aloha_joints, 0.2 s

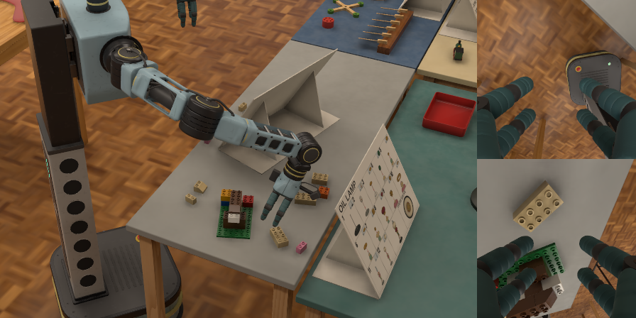R joints 84 70 -112 67 -83 87 -52, 372 -540 93, -40 -1 -92, -62 -74 28, 44, tips 19 -30 131, 19 30 131, -19 30 131, -19 -30 131. L joints 116 67 -103 122 -76 95 -46, 393 249 311, 0 1 -100, -18 -98 -1, 44, tips 18 30 131, 19 -30 131, -19 -30 131, -19 30 131. Torso joints 721. Base. Camera -277 -1874 1429, 30 73 -61, 93 -37 1
[2.032, 1.177, -1.796, 2.135, -1.322, 1.650, -0.808, 0.39, 0.018, 0.030, 0.131, 0.019, -0.030, 0.131, -0.019, -0.030, 0.131, -0.019, 0.030, 0.131, 1.467, 1.230, -1.953, 1.174, -1.454, 1.519, -0.904, 0.39, 0.019, -0.030, 0.131, 0.019, 0.030, 0.131, -0.019, 0.030, 0.131, -0.019, -0.030, 0.131, 0.721, 0.000, 0.000, 0.000]

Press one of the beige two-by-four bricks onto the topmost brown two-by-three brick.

[2.032, 1.177, -1.796, 2.135, -1.322, 1.651, -0.807, 0.39, 0.018, 0.030, 0.131, 0.019, -0.030, 0.131, -0.019, -0.030, 0.131, -0.019, 0.029, 0.131, 1.410, 1.330, -1.915, 1.211, -1.413, 1.263, -0.452, 0.39, 0.019, -0.030, 0.131, 0.019, 0.030, 0.131, -0.019, 0.030, 0.131, -0.019, -0.029, 0.131, 0.721, 0.000, 0.000, 0.000]
